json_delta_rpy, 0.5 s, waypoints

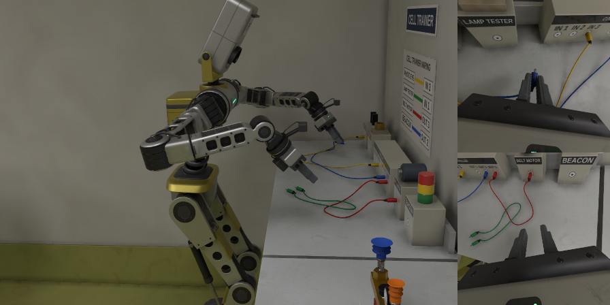R 377 -395 151, 62 25 -74, 38 -93 0, 28. L 510 246 89, 59 -22 -78, -35 -94 0, 12. Base. Camera 353 -1710 600, -15 95 -27, 99 14 -5

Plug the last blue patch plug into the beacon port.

{"right": {"position": {"x": 0.2, "y": 0.0, "z": -0.3}}, "left": {"position": {"x": -28.1, "y": -8.1, "z": 17.6}, "rotation": {"roll": -0.3, "pitch": -0.2, "yaw": 33.2}, "grip": 0.00}}
